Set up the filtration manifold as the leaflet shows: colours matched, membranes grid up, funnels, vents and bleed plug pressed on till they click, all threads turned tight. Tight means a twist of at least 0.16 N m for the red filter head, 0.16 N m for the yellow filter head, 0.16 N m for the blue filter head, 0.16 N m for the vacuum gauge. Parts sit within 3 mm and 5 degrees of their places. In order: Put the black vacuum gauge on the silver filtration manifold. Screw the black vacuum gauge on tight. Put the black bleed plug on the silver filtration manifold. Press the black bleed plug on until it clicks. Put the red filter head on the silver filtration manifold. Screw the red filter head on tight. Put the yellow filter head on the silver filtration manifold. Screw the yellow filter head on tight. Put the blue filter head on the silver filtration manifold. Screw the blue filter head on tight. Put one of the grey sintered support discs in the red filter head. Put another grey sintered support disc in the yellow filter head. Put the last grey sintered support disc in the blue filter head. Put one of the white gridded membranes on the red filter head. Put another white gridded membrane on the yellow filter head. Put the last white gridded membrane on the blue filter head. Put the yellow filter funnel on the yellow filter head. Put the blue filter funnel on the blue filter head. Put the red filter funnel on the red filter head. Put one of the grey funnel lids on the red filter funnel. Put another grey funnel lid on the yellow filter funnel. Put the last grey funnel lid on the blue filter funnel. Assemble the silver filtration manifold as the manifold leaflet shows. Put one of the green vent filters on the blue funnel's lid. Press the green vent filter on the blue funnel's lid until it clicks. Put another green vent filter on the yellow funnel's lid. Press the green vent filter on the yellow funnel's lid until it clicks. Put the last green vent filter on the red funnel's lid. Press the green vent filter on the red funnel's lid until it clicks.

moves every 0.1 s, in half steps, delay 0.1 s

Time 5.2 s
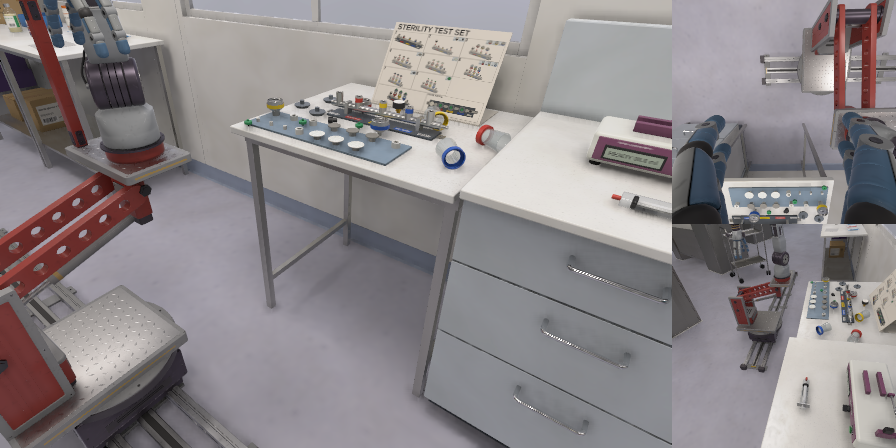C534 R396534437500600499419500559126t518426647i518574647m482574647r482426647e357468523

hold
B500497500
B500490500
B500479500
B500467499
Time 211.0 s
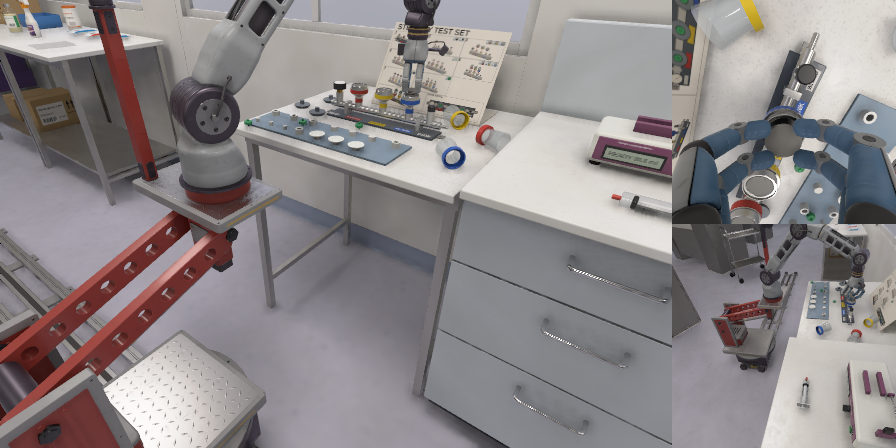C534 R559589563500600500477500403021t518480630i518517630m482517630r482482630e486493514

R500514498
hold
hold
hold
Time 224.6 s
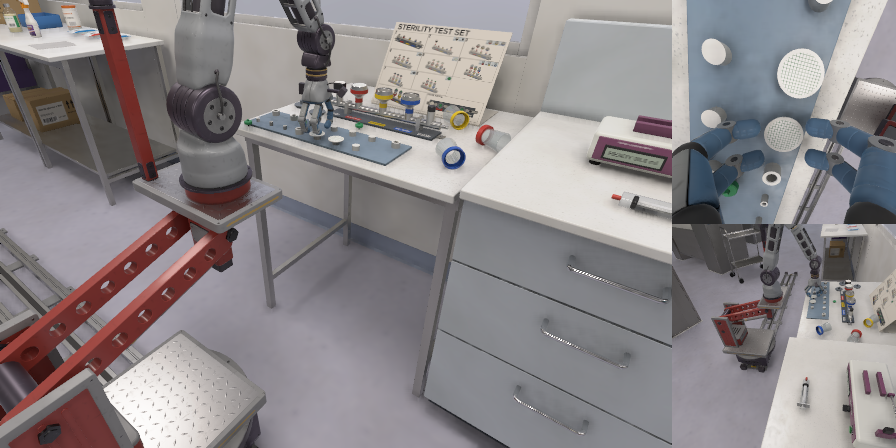C534 R488612538500600499464499407044t519470631i518529630m482530630r482470631e450472499

hold
hold
hold
Rt500503500i500498500m500498500r500502500
Rt500506500i500495500m500495500r500505500
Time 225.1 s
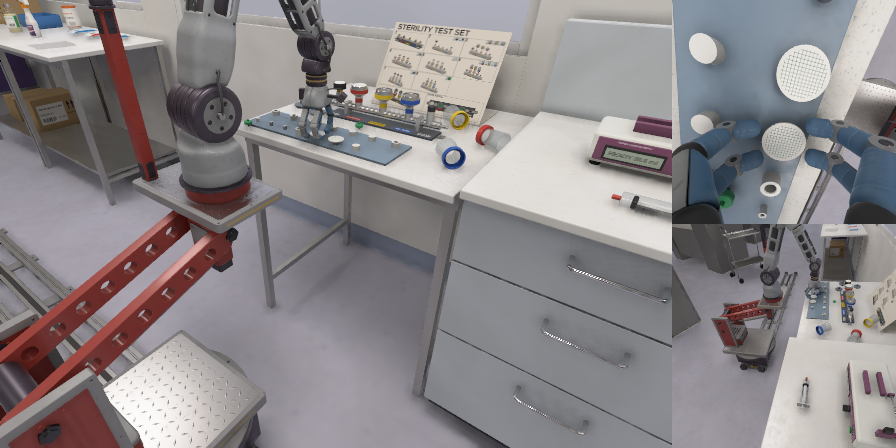C534 R488613538500600500464500407042t519471631i518529631m482529631r482470631e451473500

Rm500495500
Rt500504500i500495500m500495500r500505500
Rt500502500i500495500m500495500r500505500
Rt500502500i500495500m500495500r500505500
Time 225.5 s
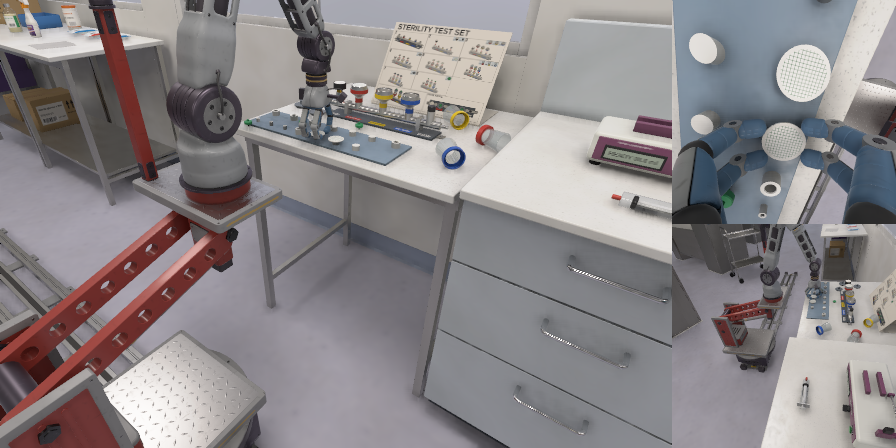C534 R488613538500600500464500407032t519476631i518524631m482524631r482476631e451473500

Rt500502500i500495500m500498500r500505500
Rt500498500i500499500r500501500
Rt500500499i500497498m500496498r500504498
Rt500503498i500494497m500492497r500507497
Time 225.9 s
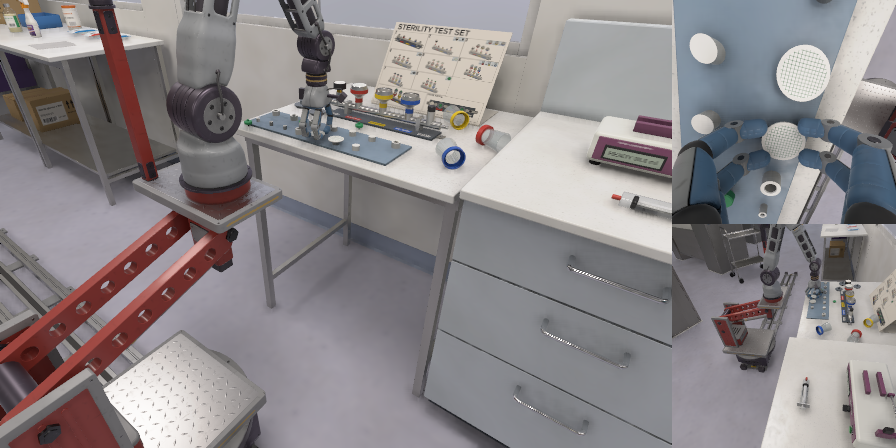C534 R488613538500600500464500407030t519475631i518522631m482523631r482477631e451473500

Rm500493497
Rt500502499i500496498m500496498r500505498
Rm500497499
hold
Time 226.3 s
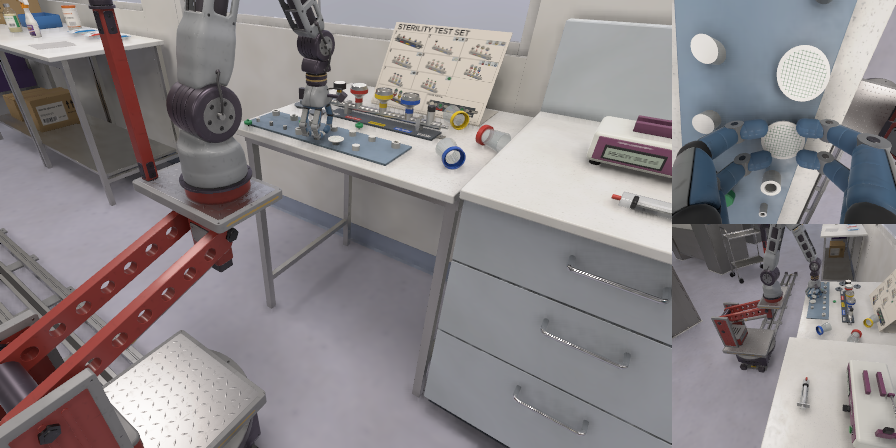C534 R488613538500600500464500407027t519477630i518520630m482520630r482479630e451473499

hold
R511480508500502500500
R526456520500504500500
R547436537500506500500
R566434550i500498499m500498499r500503499
R582432562500506502500
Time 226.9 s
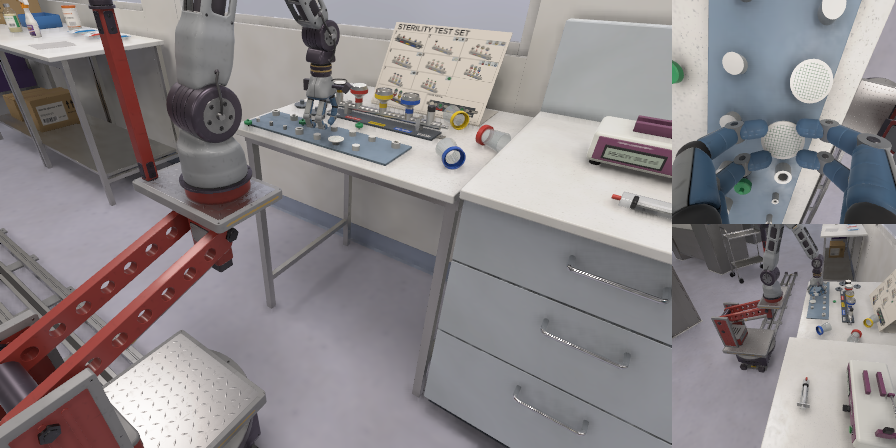C534 R494604543500600500462500408027t519477630i518520629m482520630r482479630e450472498

R591434569500506500500
R597440572500506500500i500497499m500497499
R597446572500504500500r500504499
R595456570500504500500
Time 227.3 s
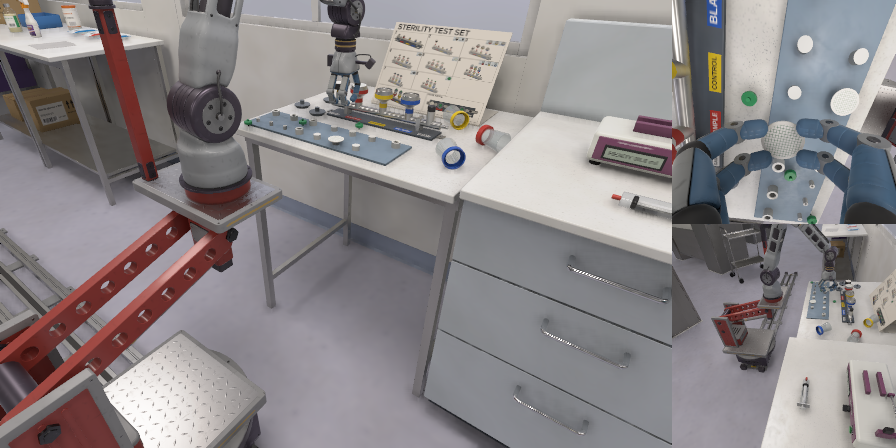C534 R513592556500600499458499409027t519477630i518520629m482520630r482479630e458476504

R593464570500504500500
R592474567500506498500
R586486564500506498500
R569506552500506498500
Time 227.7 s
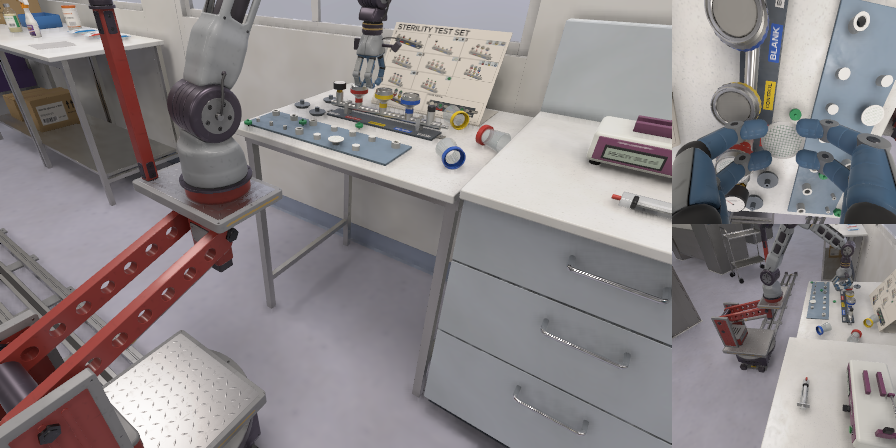C534 R532585570500600499455499411027t519477630i518520629m482520630r482479630e470484514

R549524537
R526520520502504500500
Rm500498499r500503499
hold
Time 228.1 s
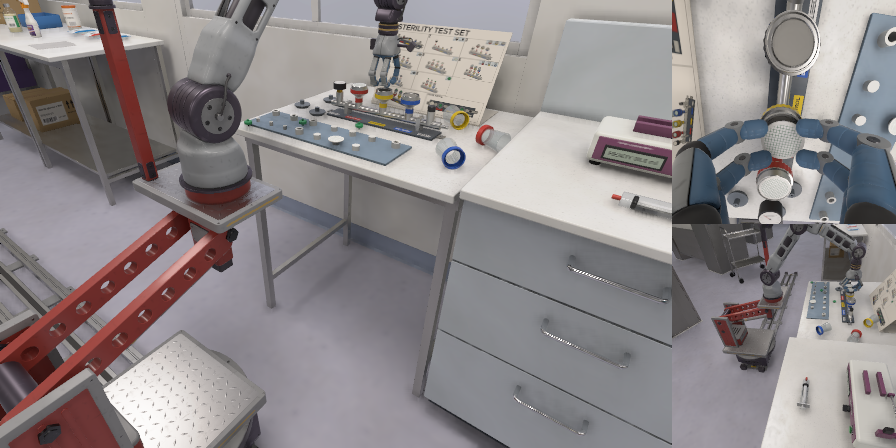C534 R540588577499600499452499412027t519477630i518520629m482520630r482479630e476489519

hold
R500506500500500498500
R500514498
R498516498500500498500
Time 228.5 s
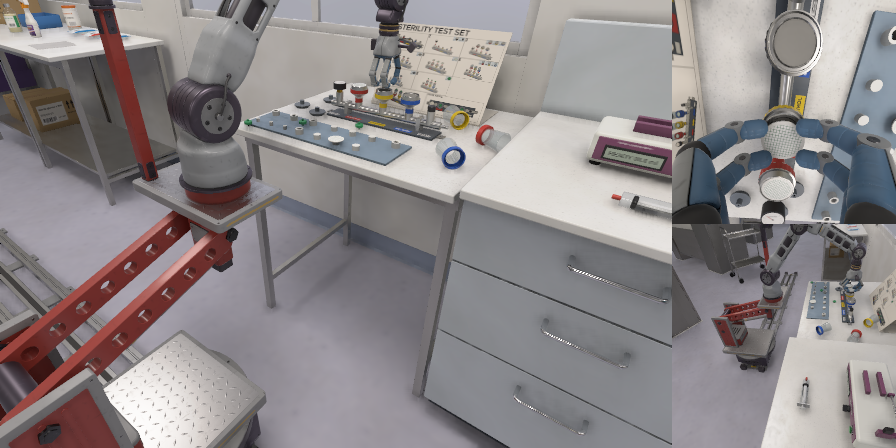C534 R540588577500600500452500412027t519477630i518520629m482520630r482479630e476489519

R498514500
hold
R500504500
hold
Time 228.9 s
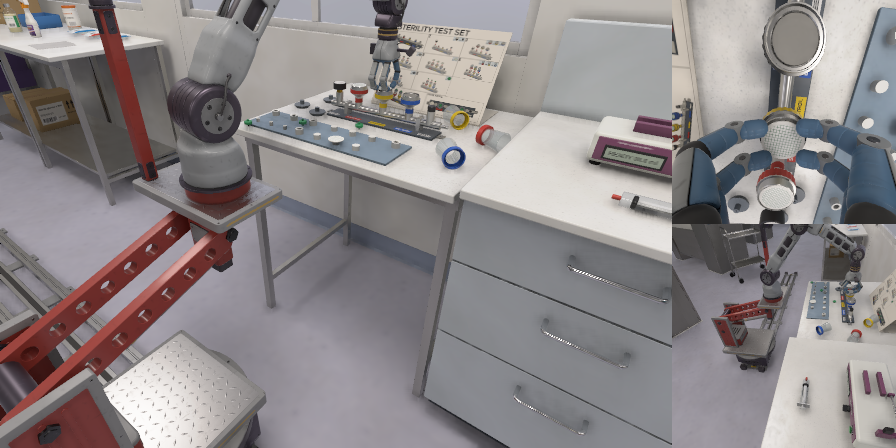C534 R540591577501600500452500412027t519477630i518520629m482520630r482479630e476489519

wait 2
Rt500499500i500499499m500499499r500502499
Rt500497501i500503500m500503500r500498500
Rt500494502i500508501m500508501r500493500
Rt500494500i500510501m500510501r500491500
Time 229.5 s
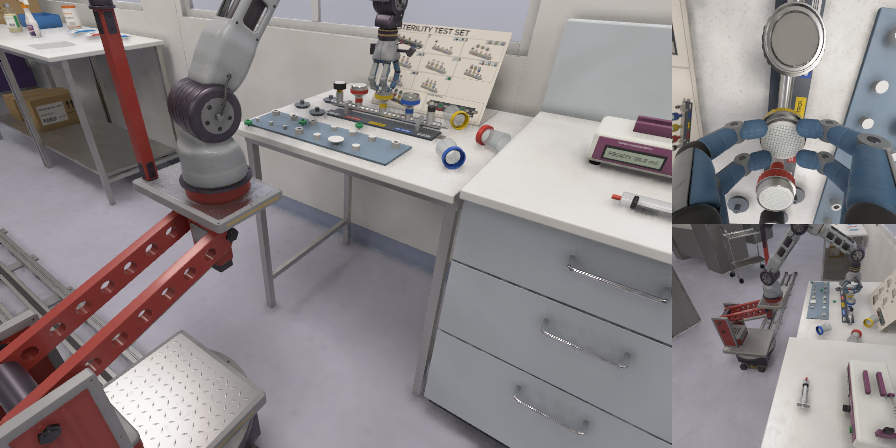C534 R540591577501600500452500412029t519476630i518521629m482521629r482478630e476489519

Rt500495501i500510501m500510501
Rt500497500i500506501
Ri500502500m500502500
hold
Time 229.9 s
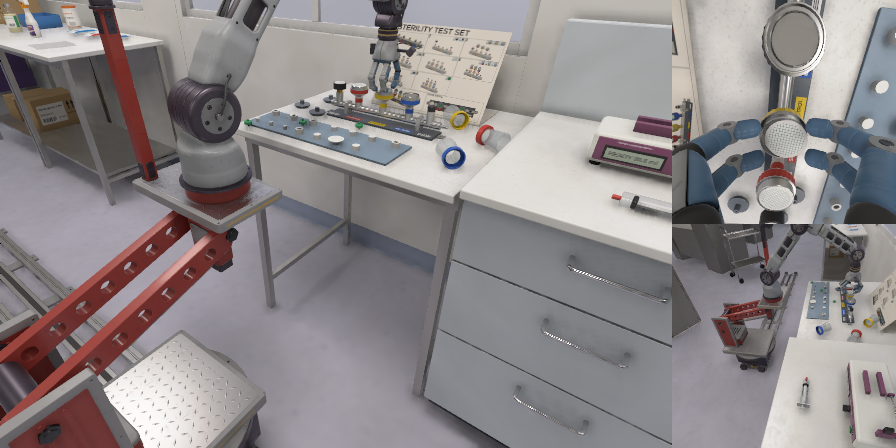C534 R540591577501600500452500412045t519470631i518531630m482531631r482470630e476489519

Ri500499500m500499500
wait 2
R503500505
R505500509
R505500511
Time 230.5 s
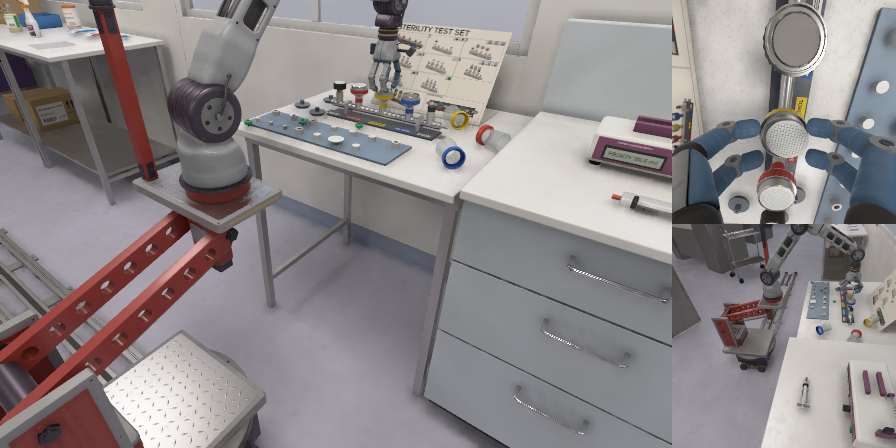C534 R541591578501600500452500412044t519470631i518530631m482530631r482470630e476490520

R503500508
R503500506
R503500506
hold
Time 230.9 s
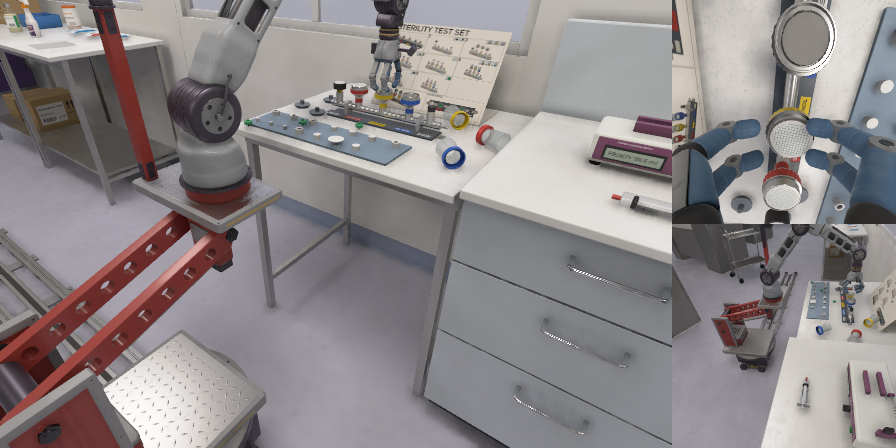C534 R541591579501600500452500412044t519470631i518530631m482530631r482470630e477491521

hold
hold
R497500494
R495500489
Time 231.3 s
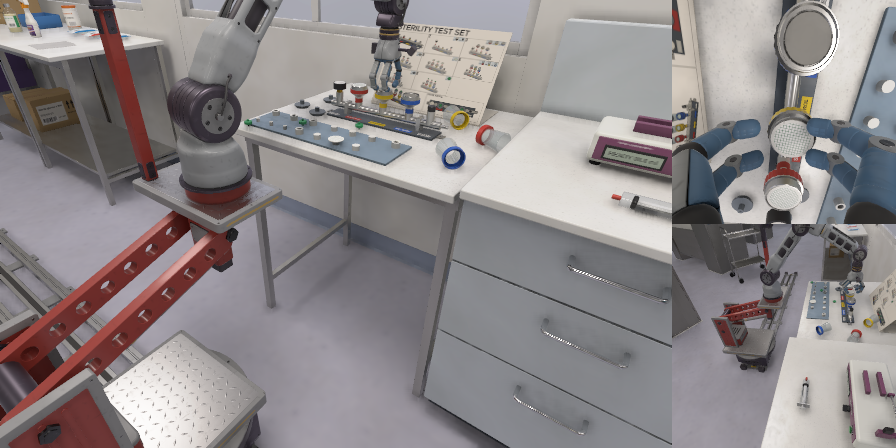C534 R541591579501600500452500412044t519470631i518530631m482530631r482470630e477490520

R495500491
hold
hold
hold
R488484484500494500500t500499500i500502500m500501500r500499501
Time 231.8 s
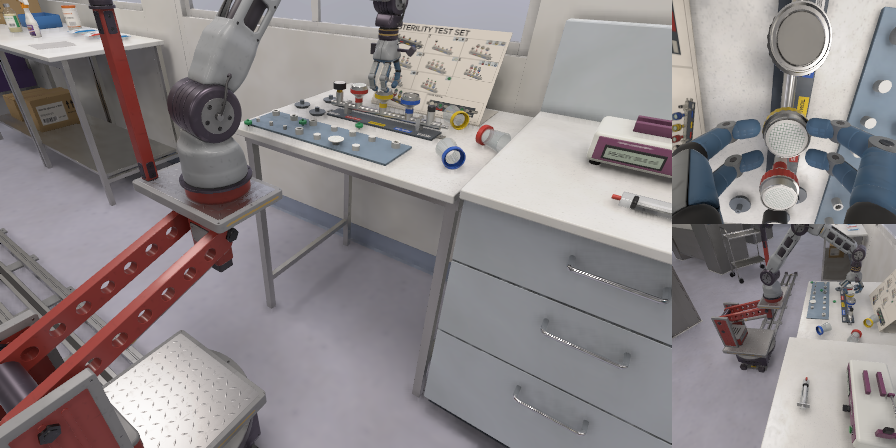C534 R541591578501600500452500412044t519470631i518530631m482530631r482470630e476490520

R473470464500490500500
R451466435500486500500
R437482417500486502500r500499500
R425494401500488502500
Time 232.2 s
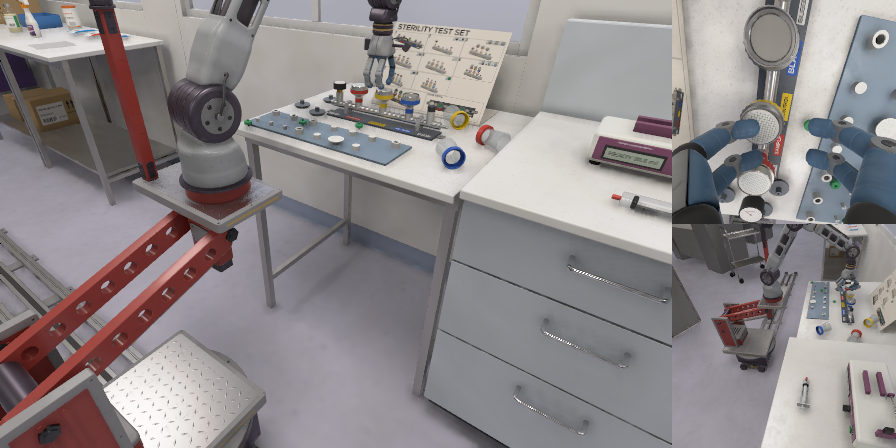C534 R532586567501600500460500408047t519469631i518532631m482531631r482469631e468481511

R420506396498488502500
R416516391498488500500
R418524392500488500500
R422532396500488502500
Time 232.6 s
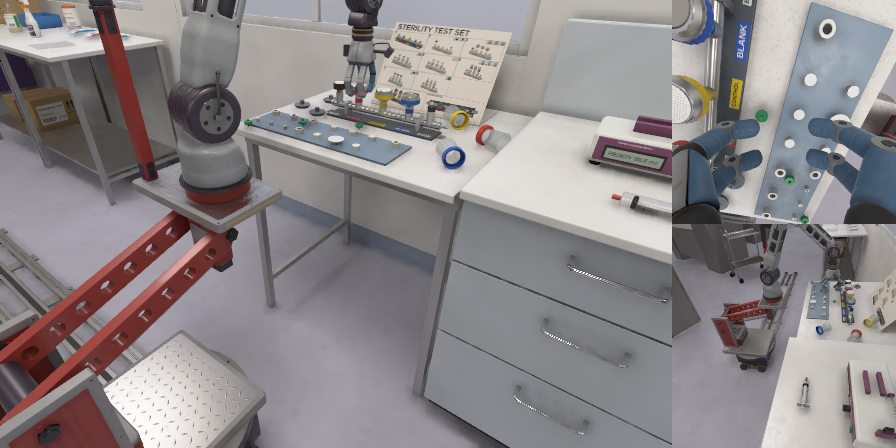C534 R514589543501600500468501405047t519469631i518532631m482531631r482468631e454473496

R428536407498488502500
R440534423498488502500
R454530439500488500500
R474518466
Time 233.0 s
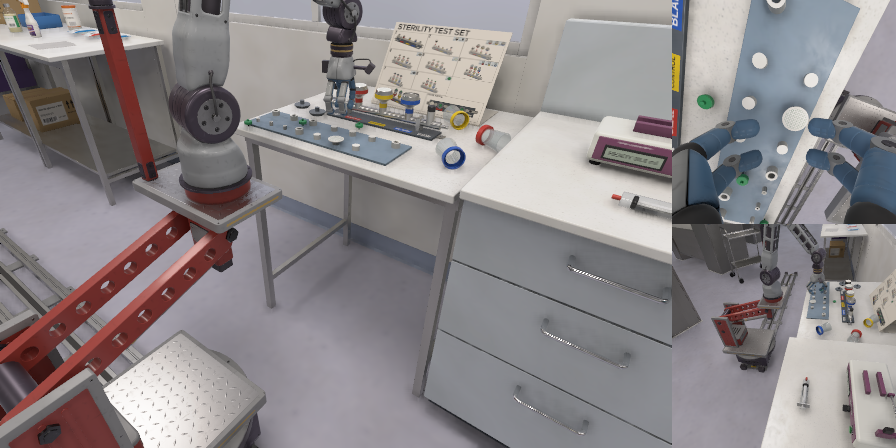C534 R502596528500600500476500403047t519469631i518532631m482531631r482468631e445469488

hold
R500500500498500502500
hold
hold
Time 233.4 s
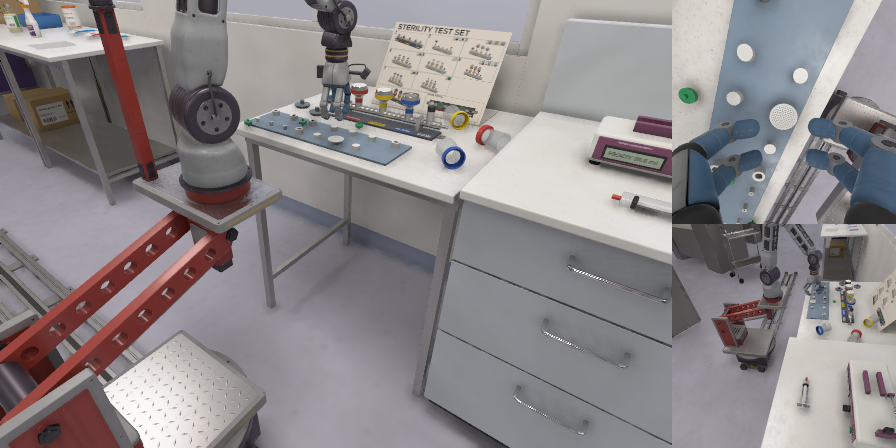C534 R502596527500600499477499403047t519469631i518532631m482531631r482468631e445469488

R500528500i500499500m500499500
R500556500t500502500i500496499m500496499r500504499
R500574500t499500500i500499500m500499500r500501500
R500570500t500501500i500498500m500498500r500502500
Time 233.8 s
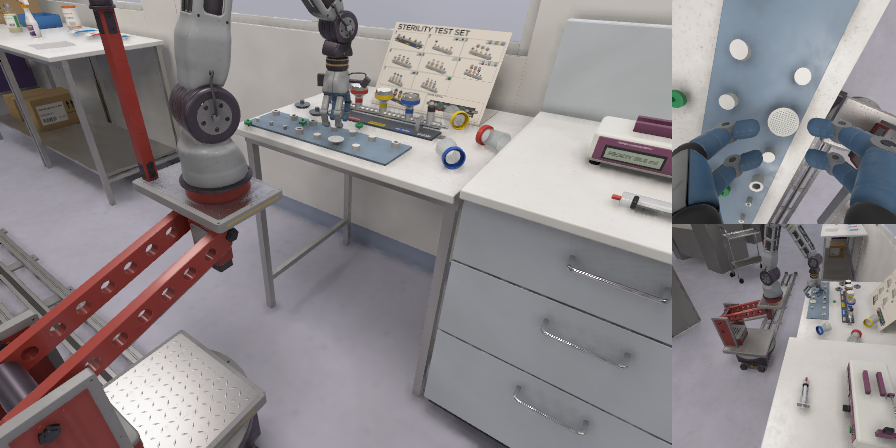C534 R502604527499600499477499403044t518470631i518530630m482529630r482470630e451471492

R500560500i500500501m500501501
R500542500m500501500
R500520500m500501500
hold
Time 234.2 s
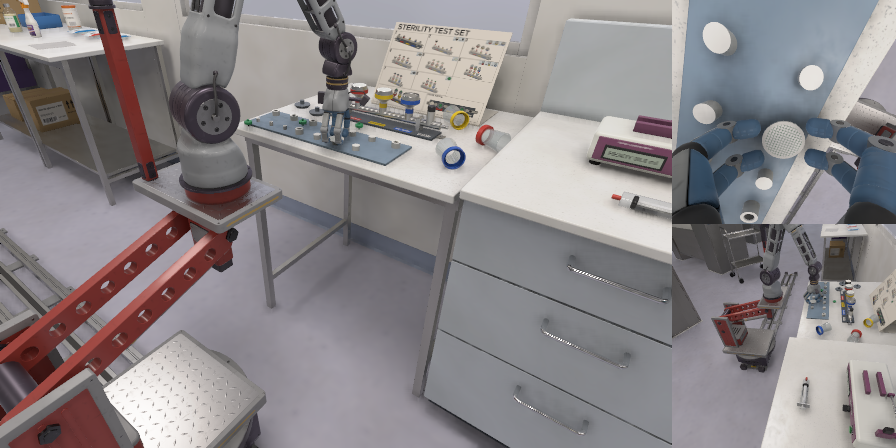C534 R502614527499600499477499403044t519470631i518530631m482530631r482471631e458474497

Rr500499500
R500500500
hold
Rt500504500i500496500m500497500r500504500
Rt500506500i500495500m500495500r500505500
Ri500495500r500505500
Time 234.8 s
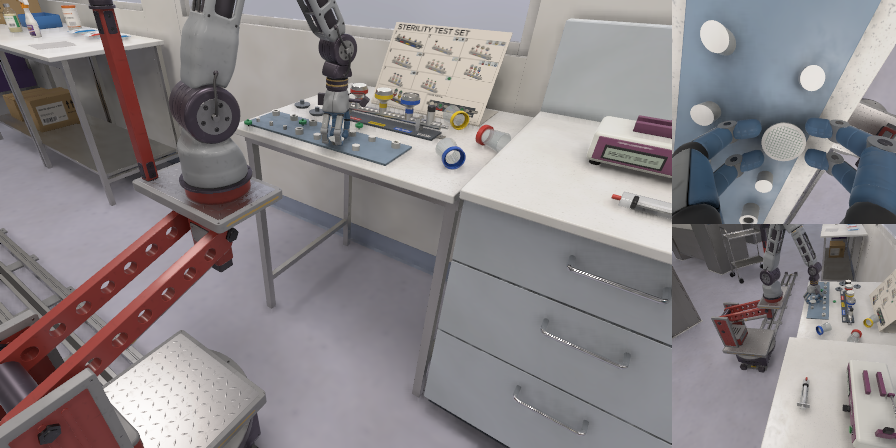C534 R502614527500600499477499403038t519473631i518527631m482528631r482472631e458474497

Ri500495500m500495500r500505500
Rt500502500i500495500m500495500r500505500
Rt500502500i500495500m500495500r500505500
Rt500502500i500499500m500495500r500500499
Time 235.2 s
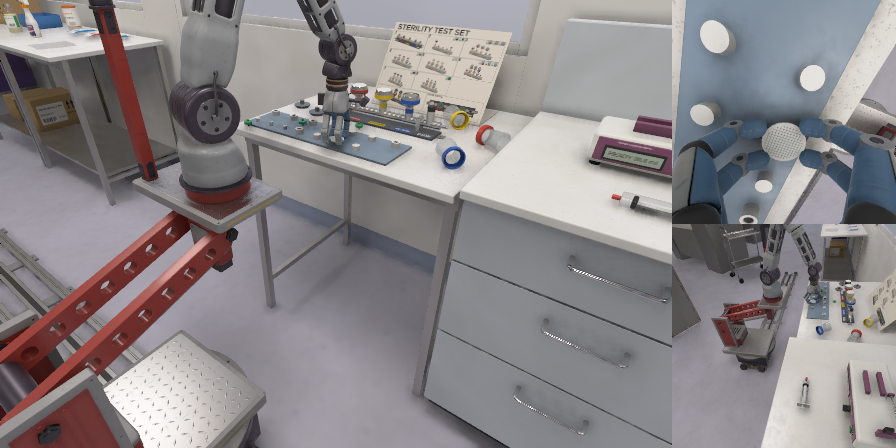C534 R502614527500600499477499403030t519476631i518523631m482523631r482477631e458474496

Rt500499499i500498499m500499499r500502499
Rt500501499i500495498m500496498r500505498
Rt500502498i500492496m500494497r500508497
Ri500493497
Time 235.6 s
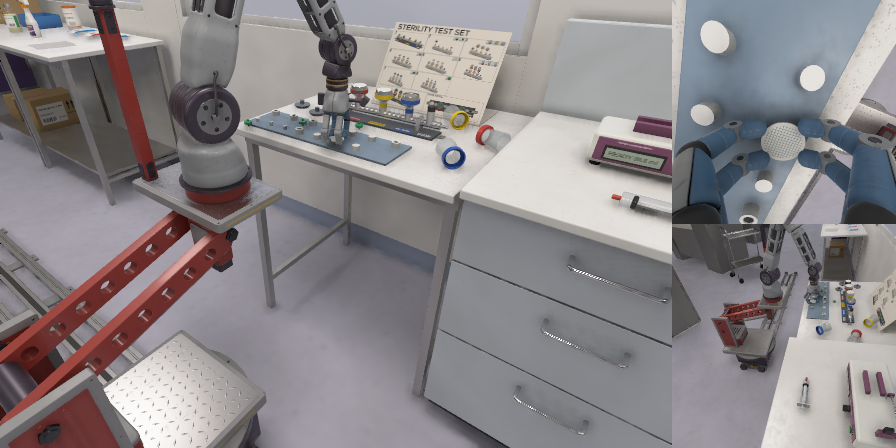C534 R502614527500600499477499403029t519476630i518521630m482521630r482477630e458474496

Ri500495498m500495498
Ri500497499m500497499r500505498
Rr500504500
hold
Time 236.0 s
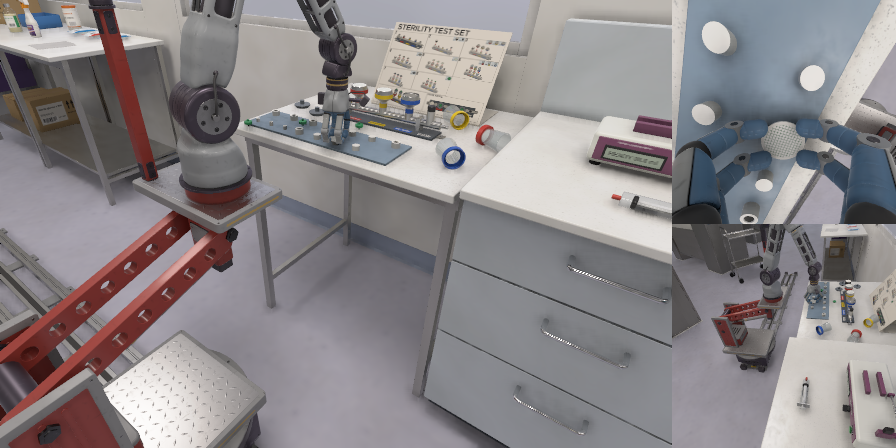C534 R502613527500600500477499403026t519477629i518520629m482520629r482479629e457474496

R502500500
R509484505
R522464513
R543446526r500504499
